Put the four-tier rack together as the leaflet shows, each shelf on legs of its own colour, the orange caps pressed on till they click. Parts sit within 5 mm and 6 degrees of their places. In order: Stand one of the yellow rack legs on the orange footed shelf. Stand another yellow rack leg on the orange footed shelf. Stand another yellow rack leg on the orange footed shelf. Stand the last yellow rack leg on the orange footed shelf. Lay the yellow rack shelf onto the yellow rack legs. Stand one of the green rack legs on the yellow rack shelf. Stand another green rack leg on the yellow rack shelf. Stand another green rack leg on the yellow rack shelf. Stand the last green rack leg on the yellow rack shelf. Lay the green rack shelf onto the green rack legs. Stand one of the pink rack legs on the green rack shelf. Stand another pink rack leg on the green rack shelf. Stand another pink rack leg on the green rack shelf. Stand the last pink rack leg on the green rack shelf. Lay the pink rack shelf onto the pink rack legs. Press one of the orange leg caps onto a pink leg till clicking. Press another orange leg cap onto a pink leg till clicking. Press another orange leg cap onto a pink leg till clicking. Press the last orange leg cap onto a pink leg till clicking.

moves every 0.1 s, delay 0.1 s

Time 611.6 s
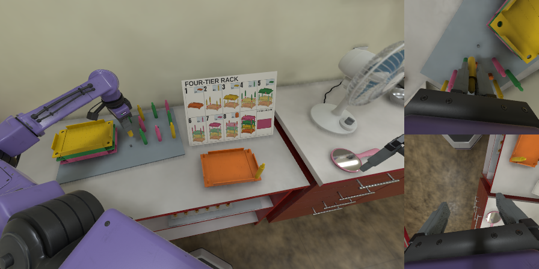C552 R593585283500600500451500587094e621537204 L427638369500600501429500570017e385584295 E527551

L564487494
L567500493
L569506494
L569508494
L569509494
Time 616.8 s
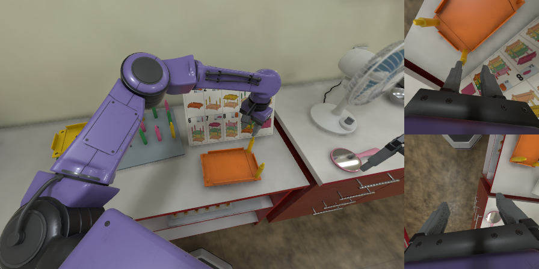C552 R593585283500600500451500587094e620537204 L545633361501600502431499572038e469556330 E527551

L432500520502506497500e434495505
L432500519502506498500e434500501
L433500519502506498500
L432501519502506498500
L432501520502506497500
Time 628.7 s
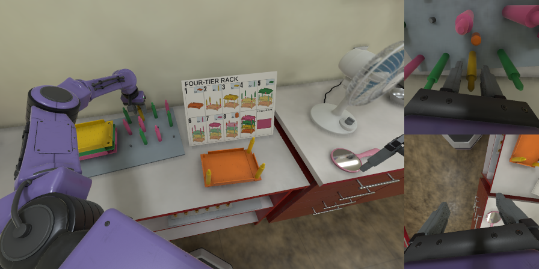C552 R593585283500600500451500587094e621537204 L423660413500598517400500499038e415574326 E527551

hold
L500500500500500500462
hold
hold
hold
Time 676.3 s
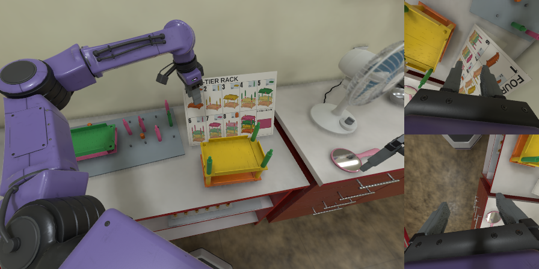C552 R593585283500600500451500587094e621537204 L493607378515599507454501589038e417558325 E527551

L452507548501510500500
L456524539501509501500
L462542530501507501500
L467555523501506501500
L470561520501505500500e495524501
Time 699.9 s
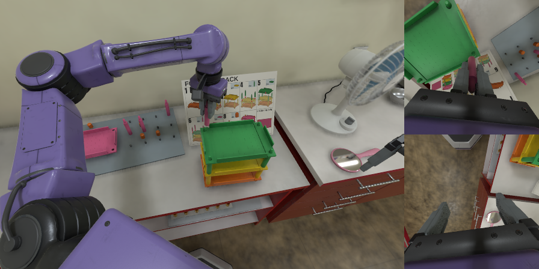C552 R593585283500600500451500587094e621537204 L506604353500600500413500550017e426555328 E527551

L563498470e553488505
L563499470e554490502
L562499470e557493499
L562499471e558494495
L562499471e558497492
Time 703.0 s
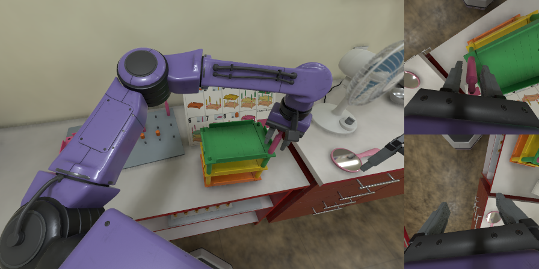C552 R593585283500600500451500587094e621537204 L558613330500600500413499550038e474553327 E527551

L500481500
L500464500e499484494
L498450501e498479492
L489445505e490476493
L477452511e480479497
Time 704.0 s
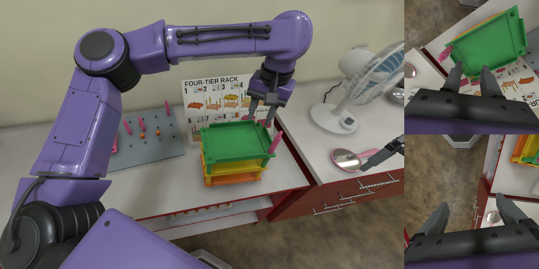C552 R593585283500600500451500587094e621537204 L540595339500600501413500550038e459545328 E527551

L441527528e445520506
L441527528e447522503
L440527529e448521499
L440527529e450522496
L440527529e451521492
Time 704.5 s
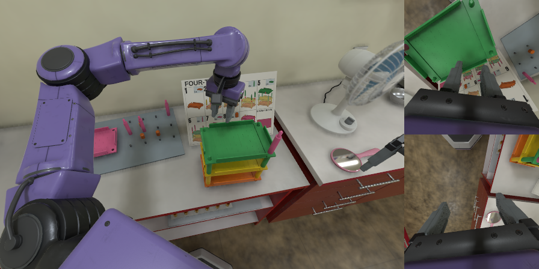C552 R593585283500600500451500587094e621537204 L515605351500600500413500550038e435554330 E527551

L441526529500499500500e455523490
L441526529e457521487
L441525529e461522486
L441526529500500501500
L441525529
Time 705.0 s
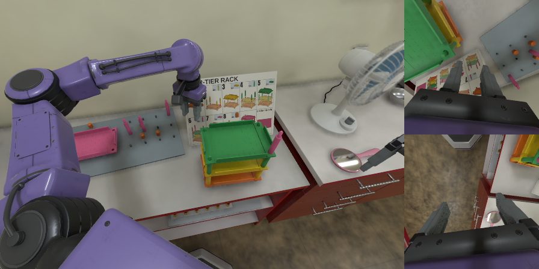C552 R593585283500600500451500587094e621537204 L489616363501600500413500549038e416563326 E527551

L441526529
L441525528
L441525528
L441525529
L441526529e485513489
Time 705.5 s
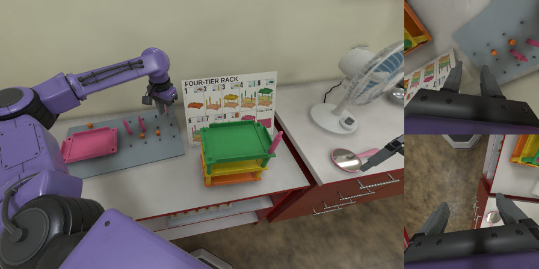C552 R593585283500600500451500587094e621537204 L464627376500600500413500550038e404570319 E527551

L442525529
L441525529
L443525528
L445524527
L456519522
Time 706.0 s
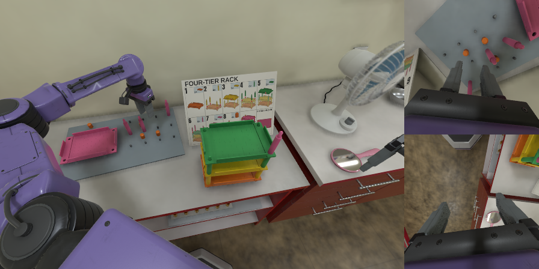C552 R593585283500600500451500587094e621537204 L439638388500600500413500550038e399574315 E527551

L468514516
L483507509
L493503504
hold
hold
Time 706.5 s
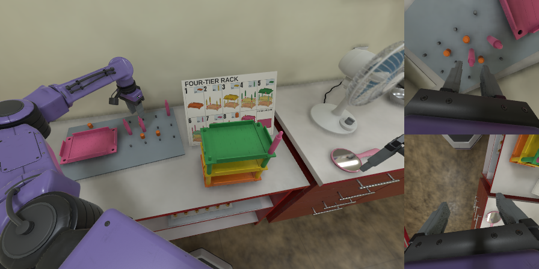C552 R593585283500600500451500587094e621537204 L429643393500600500413500550038e399575315 E527551

hold
hold
L500505500
L500512500
L501526500
L501536500
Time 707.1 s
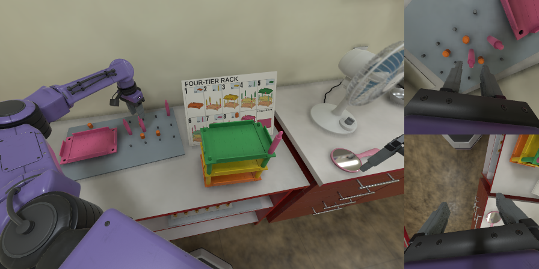C552 R593585283500600500451500587094e621537204 L429646393500600500413500550038e400575316 E527551

L501539500
L500536500e506511504
L499526500
L500517499
L500509499
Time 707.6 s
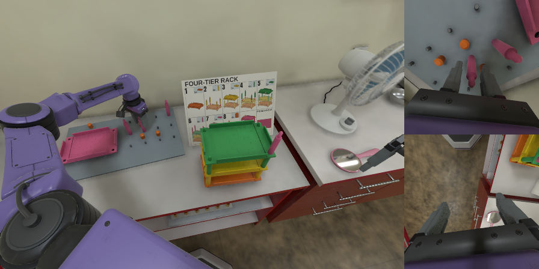C552 R593585283500600500451500587094e621537204 L429660393500600500413500549038e402579318 E527551

hold
hold
L500500500500500500462
hold
hold
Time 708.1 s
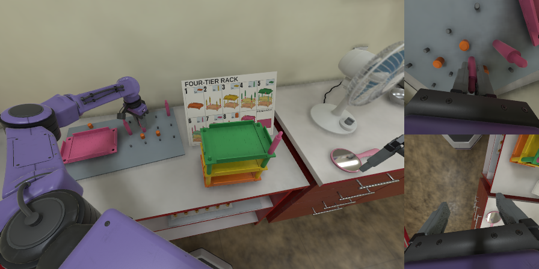C552 R593585283500600500451500587094e621537204 L429662393500600500413500549017e402580318 E527551

hold
L501498500
L501493500
L501484500
L502470499
L506459498
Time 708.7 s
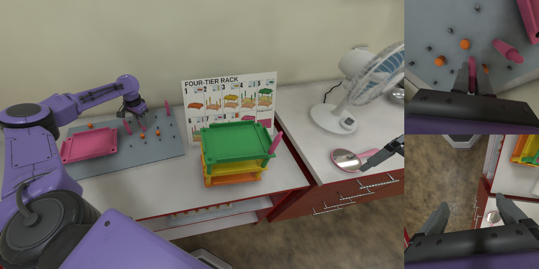C552 R593585283500600500451500587094e621537204 L429660393500600500413500549017e402579318 E527551

L521455494
L538457489
L553463485
L561469483e510494509
L564472483
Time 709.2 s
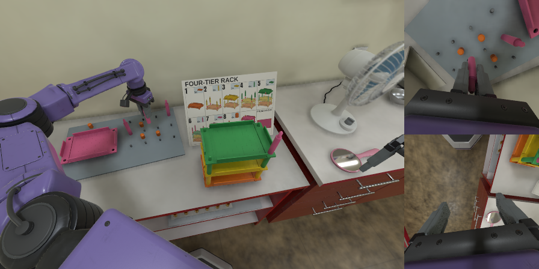C552 R593585283500600500451500587094e621537204 L442641390500600501413499549017e401575317 E527551

L564473482
L564473482
L563473482
L563474482
L564474482e532487517
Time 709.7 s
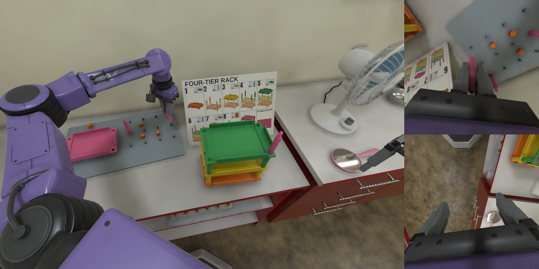C552 R593585283500600500451500587094e621537204 L469630382500600500413499549017e409571323 E527551

L564473482e534487516
L564473482e537487515
L563473482e541484514
L563473482e544483512
L564473482e546482509
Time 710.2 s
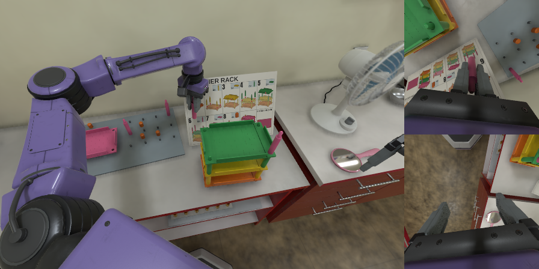C552 R593585283500600500451500587094e621537204 L497618375499600500413500549017e424564330 E527551

L564473483e550483507
L564474482e552483504
L564475482e554484500
L565478482e556488497
L566483482
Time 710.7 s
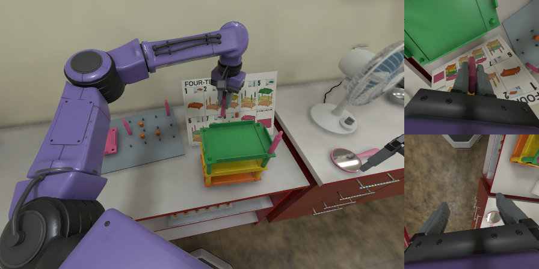C552 R593585283500600500451500587094e621537204 L524607368499600500413499549017e446557332 E527551

L566489482
L564494482
L552497485e549501486
L537498489e535504489
L520499494
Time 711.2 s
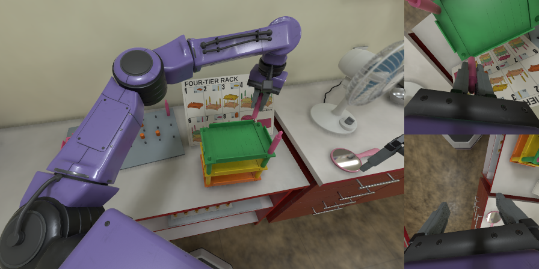C552 R593585283500600500451500587094e620537204 L550603360499600500413499549017e471554328 E527551

L508500498
hold
hold
hold
hold
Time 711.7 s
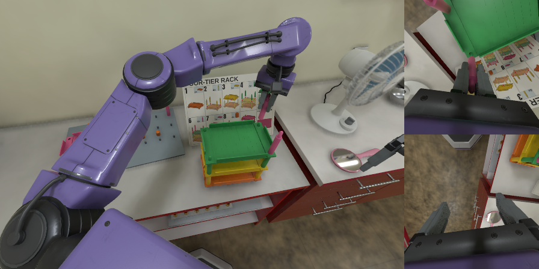C552 R593585283500600500451500587094e621537204 L553603359500600500413500549017e477555326 E527551

L500506499
L500511498
L500518498
L500520499
L500521500
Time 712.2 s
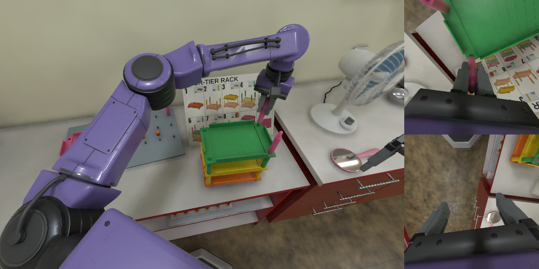C552 R593585283500600500451500587094e621537204 L554607359500600500413500550017e476556327 E527551

L500519500
L500512500
hold
L500502500
L500502500
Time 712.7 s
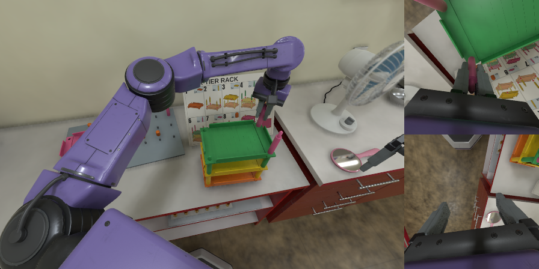C552 R593585283500600500451500587094e621537204 L554612359500600500413500549017e476558328 E527551

hold
hold
L500502500500500500521
hold
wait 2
L500495500
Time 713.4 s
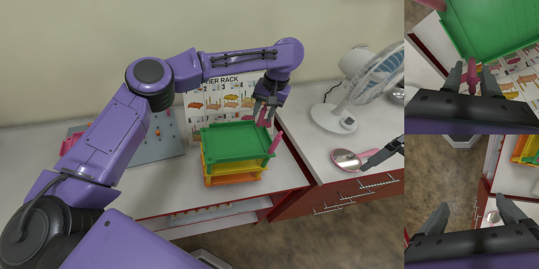C552 R593585283500600500451500587094e621537204 L554613359500600500413500549038e475558328 E527551

L500487500e500498499
L500472500e500491496
L500455500e504484493
L493446501e501478493
L482447503
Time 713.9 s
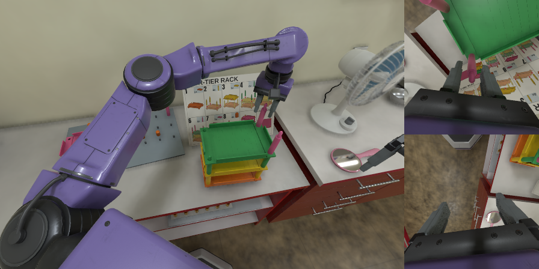C552 R593585283500600500451500587094e621537204 L553605359500600500413500549038e476556327 E527551

L467464507
L451489511
L441510513e440502515
L435521514e435510515
L435525514e436515511
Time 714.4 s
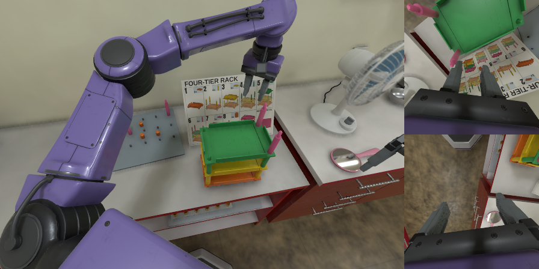C552 R593585283500600500451500587094e621537204 L539593362500600501413500549038e462549329 E527551

L435526513e438516506
L435527512e440517501
L435527512e443517497
L435527513e446519494
L435527514e449520491
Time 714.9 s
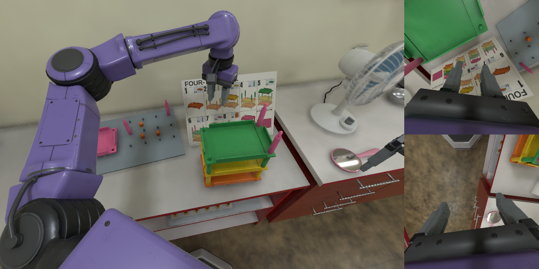C552 R593585283500600500451500587094e621537204 L512603368501600501413500549038e436556331 E527551

L435527513e450520487
L435526513e454519485
L435525513e456519482
L435525513e460518481
L436526513e462519479
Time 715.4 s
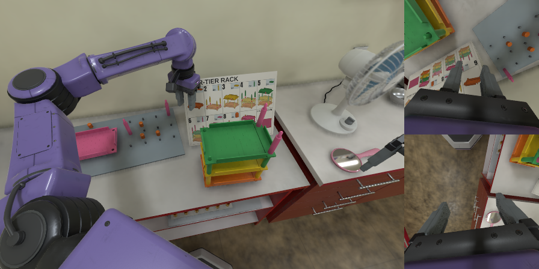C552 R593585283500600500451500587094e621537204 L484614373501600501413500550038e415564326 E527551

L436526513
L436526513
L436525513
L436525514
L435525514
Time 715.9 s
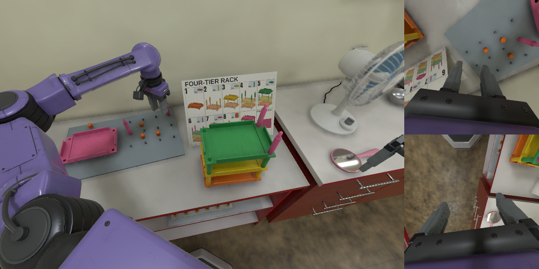C552 R593585283500600500451500587094e621537204 L460625378500600500413500550038e401571316 E527551

L435525513
L435525513
L437525513
L438525513
L446521511
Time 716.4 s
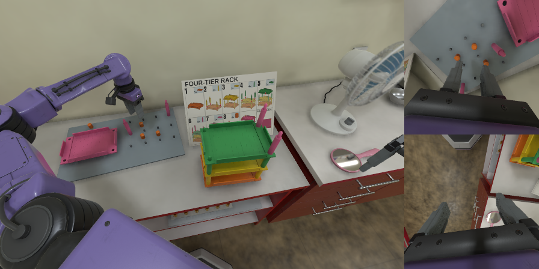C552 R593585283500600500451500587094e621537204 L432635384500600500413500550038e394575309 E527551

L458517509
L473511506
hold
hold
L499500500
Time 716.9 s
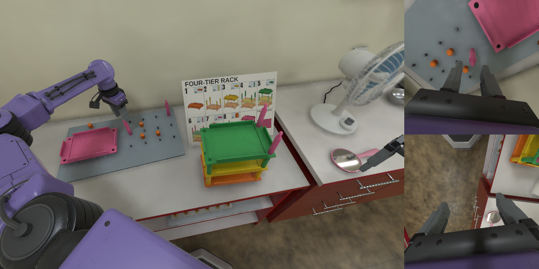C552 R593585283500600500451500587094e621537204 L413643388500600500413500550038e393576308 E527551

hold
hold
L500505500
L500513500
L500526500
L500536500
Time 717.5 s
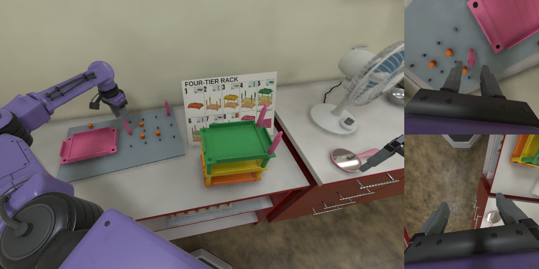C552 R593585283500600500451500587094e621537204 L412645388500600500413500549038e392576308 E527551

L500539500
L500535500e506508505
L500526500
L500518499
L500509500
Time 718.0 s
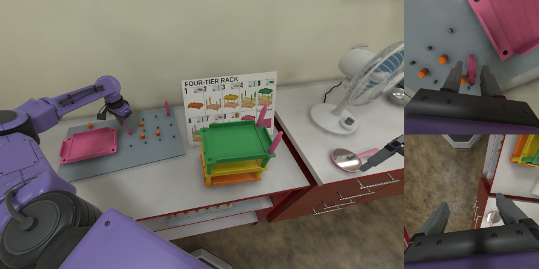C552 R593585283500600500451500587094e621537204 L413659388500600500413500549038e395578310 E527551

hold
hold
L500500500500500500462
hold
hold
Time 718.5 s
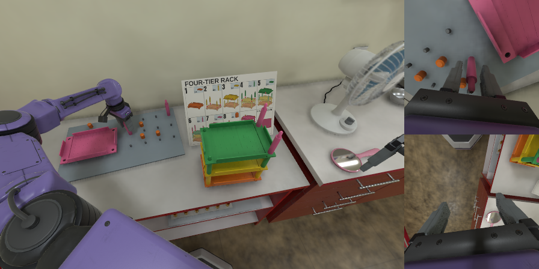C552 R593585283500600500451500587094e621537204 L412662388500600500413500549036e395579311 E527551

hold
L500498500
L500493500
L501485500
L502471498
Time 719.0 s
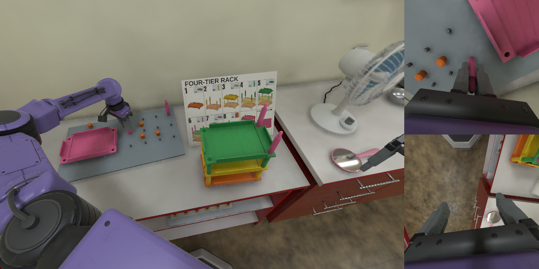C552 R593585283500600500451500587094e621537204 L412660388500600500413500549017e395578311 E527551

L505459495
L518454487
L532457477
L545463469
L551468464
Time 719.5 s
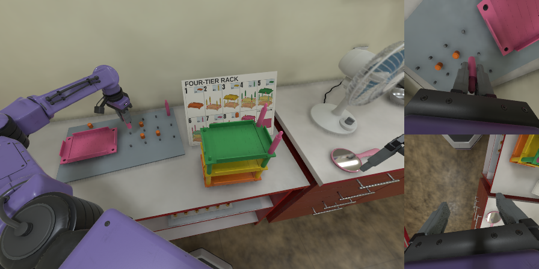C552 R593585283500600500451500587094e621537204 L420644384500600501413499549017e391576306 E527551

L553472463
L554473462
L555473462
L555473461
L555473461
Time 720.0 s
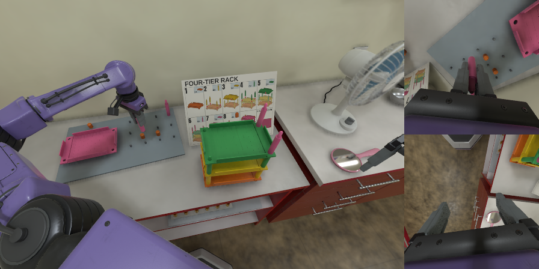C552 R593585283500600500451500587094e621537204 L442632368500600501413499549017e389576303 E527551

L555474461
L555474461
L555473462e515491520
L554473462
L554474461
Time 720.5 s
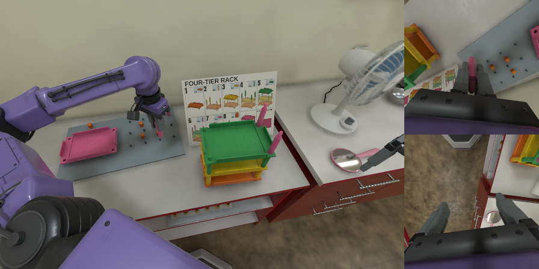C552 R593585283500600500451500587094e621537204 L465620352500600501413499549017e393572308 E527551

L555474461
L555473461
L555473461e536477526
L554474461e541476525
L554478461e545475523
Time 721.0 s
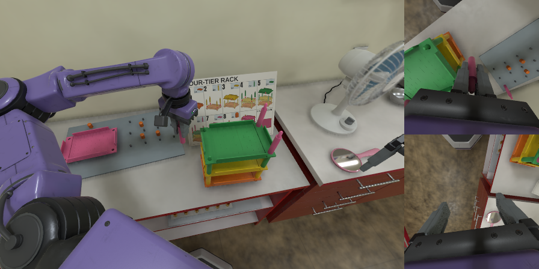C552 R593585283500600500451500587094e621537204 L488609337499600501413499549017e405564319 E527551

L553483462e545475520
L544489468e540480515
L532494477e530487510
L519497487
L508499494
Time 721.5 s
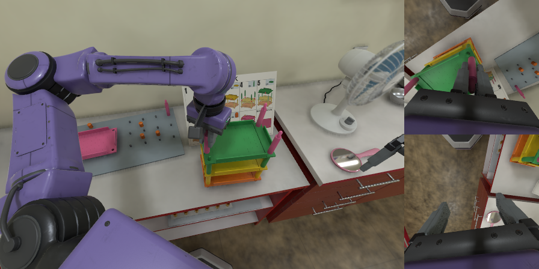C552 R593585283500600500451500587094e620537204 L506603324499600501413499549017e422555327 E527551

hold
L500500499
hold
hold
L501506499
L500512499
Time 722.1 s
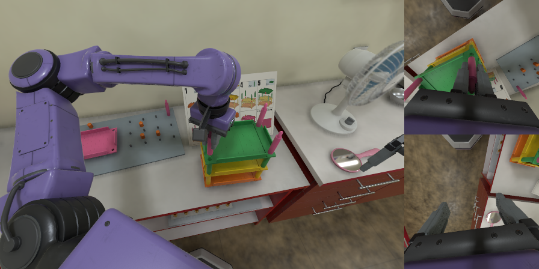C552 R593585283500600500451500587094e621537204 L508603323500600500413500549017e424554327 E527551

L500518499
L499520500
L500520500
L500518500
L500512500
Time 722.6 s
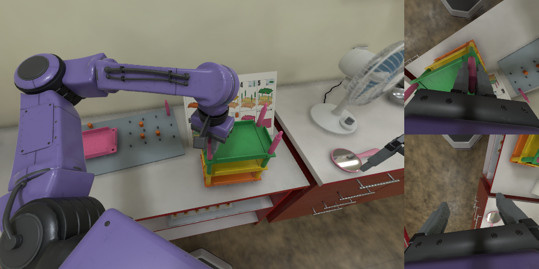C552 R593585283500600500451500587094e621537204 L508610322500600500413500549017e424557328 E527551

hold
hold
hold
hold
L500502500500500500521
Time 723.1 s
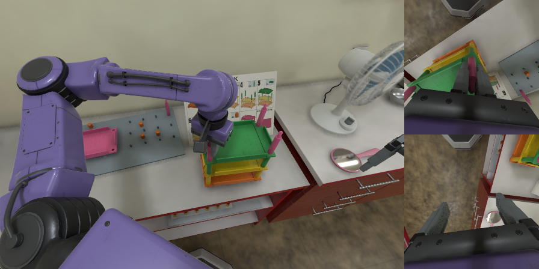C552 R593585283500600500451500587094e621537204 L508612322500600500413500550017e424558329 E527551

hold
hold
hold
L500498500
L500491500e500500500
L500482500
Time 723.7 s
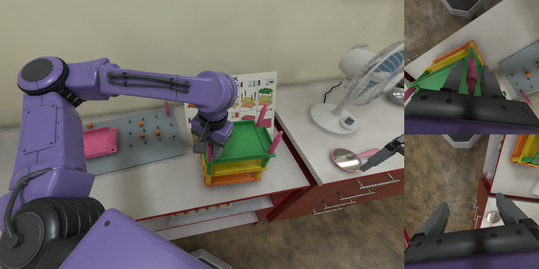C552 R593585283500600500451500587094e621537204 L508613322500600500413500550038e424558328 E527551

L500465500
L499451502
L496444508501500500500e498476491
L491450517502499499500e494483491
L484473532503498499500e487499494
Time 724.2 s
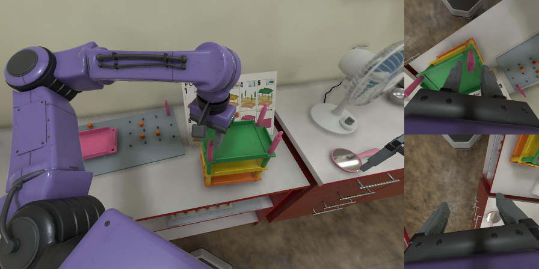C552 R593585283500600500451500587094e621537204 L507598323500600501413500549038e424552326 E527551

L476498546504496499500
L472517556504496498500
L470524559505496498500
L470526559506496498500
L470526558506496498500e480525495
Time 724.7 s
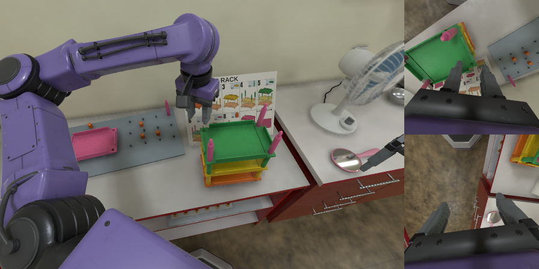C552 R593585283500600500451500587094e621537204 L498595341503600506411500546038e416556324 E527551

L471526557506495498500e484524496
L471526558506495498500e486523496
L470527559506495498500
L470527559507496498500
L470526559507496498500
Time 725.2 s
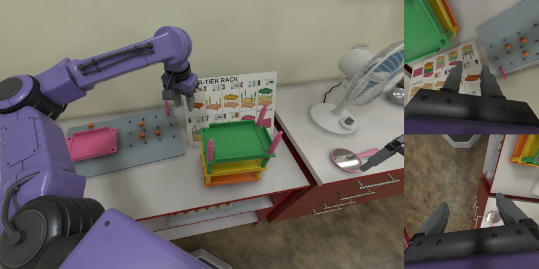C552 R593585283500600500451500587094e621537204 L486606366505599513408500539038e409566322 E527551

L471525558507496498500
L471525558506496498500
L471526559506496498500
L471526559507496498500e506511505
L471527559507496498500e509514507
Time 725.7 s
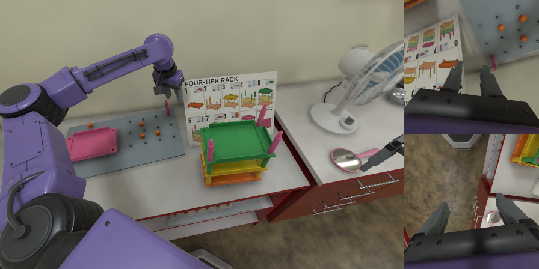C552 R593585283500600500451500587094e621537204 L474616388507598521406499534038e408570322 E527551

L471530556507496498500
L473534553506496498500
L476540548506496498500
L479543543505497498500
L484538533505498499500
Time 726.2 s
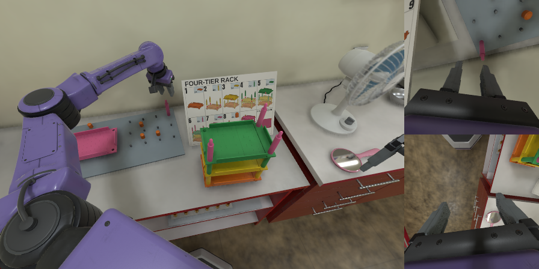C552 R593585283500600500451500587094e621537204 L461631414508595529404500528038e414575326 E527551

L489529523504498499500
L494516512
L498507505
L500502501501500500500
L501500500
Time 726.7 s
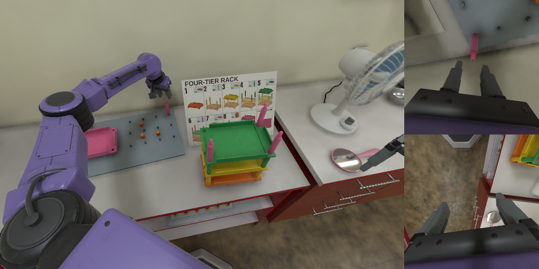C552 R593585283500600500451500587094e621537204 L456642423509594533403500525038e419579328 E527551

hold
hold
L500505501
L500512500
L500525500
